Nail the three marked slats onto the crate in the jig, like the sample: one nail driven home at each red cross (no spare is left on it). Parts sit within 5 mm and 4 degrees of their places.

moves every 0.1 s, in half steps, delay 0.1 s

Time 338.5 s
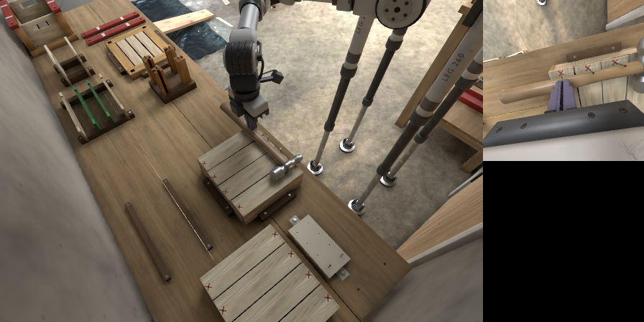C557 R498650371507600502559497420003e513597459

hold
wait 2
R500488500
R500476500499500502487
R497474498497500508500
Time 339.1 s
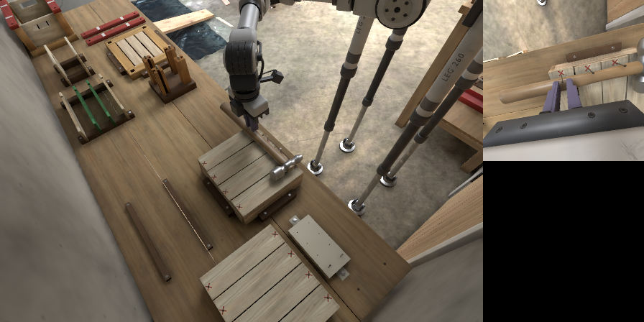C557 R498650371507600502559497420014e513596459

R494484495496500512500
R495494496497500510500
hold
hold
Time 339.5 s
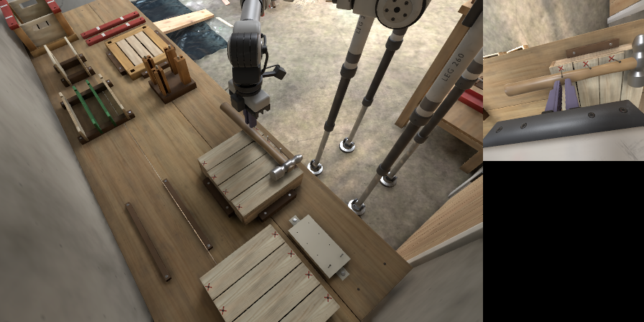C557 R497646370501600500559500420001e513594459

hold
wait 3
R506508505
R516518509
R514520508
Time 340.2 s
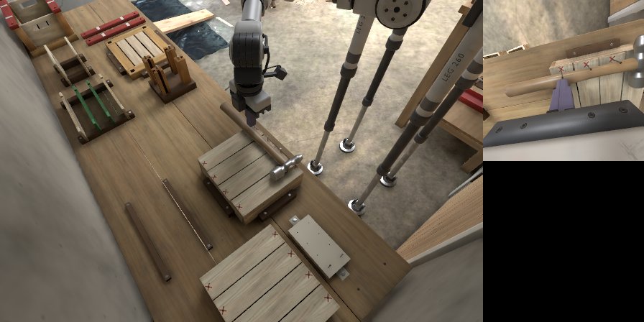C557 R498647371500600500559500419000e514594460

R505514504
R502508501
R505508504
R505506506
